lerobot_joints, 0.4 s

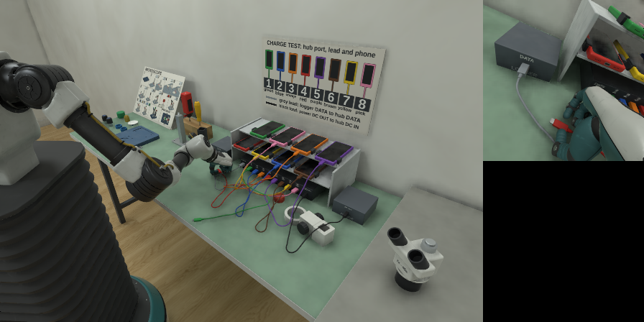R joints -11 40 90 10 -49 72, 393 -524 747, 16 12 -98, 60 -80 0, 9, tips 17 30 106, 18 64 108, 7 43 74, -10 40 66, -21 39 59. Torso joints 359. Base. Camera -634 -709 1442, 85 8 -52, 7 -100 -4
{"j1.pos": -11.4, "j2.pos": 40.5, "j3.pos": 89.8, "j4.pos": 9.6, "j5.pos": -49.0, "j6.pos": 72.1, "grip.pos": 10, "thumb_x.pos": 17.4, "thumb_y.pos": 29.7, "thumb_z.pos": 106.3, "index_x.pos": 17.9, "index_y.pos": 64.1, "index_z.pos": 108.0, "middle_x.pos": 6.6, "middle_y.pos": 43.5, "middle_z.pos": 74.4, "ring_x.pos": -9.7, "ring_y.pos": 40.1, "ring_z.pos": 65.7, "little_x.pos": -21.2, "little_y.pos": 39.2, "little_z.pos": 59.3, "t1.pos": 358.8, "forward.pos": 0.0, "left.pos": 0.0, "turn_left.pos": 0.0}

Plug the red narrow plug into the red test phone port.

{"j1.pos": -11.1, "j2.pos": 40.0, "j3.pos": 89.2, "j4.pos": 9.3, "j5.pos": -48.6, "j6.pos": 71.8, "grip.pos": 9, "thumb_x.pos": 17.3, "thumb_y.pos": 29.9, "thumb_z.pos": 106.3, "index_x.pos": 17.9, "index_y.pos": 64.0, "index_z.pos": 108.0, "middle_x.pos": 6.6, "middle_y.pos": 43.5, "middle_z.pos": 74.5, "ring_x.pos": -9.8, "ring_y.pos": 39.9, "ring_z.pos": 65.3, "little_x.pos": -20.9, "little_y.pos": 39.1, "little_z.pos": 59.4, "t1.pos": 358.8, "forward.pos": 0.0, "left.pos": -0.1, "turn_left.pos": 0.0}
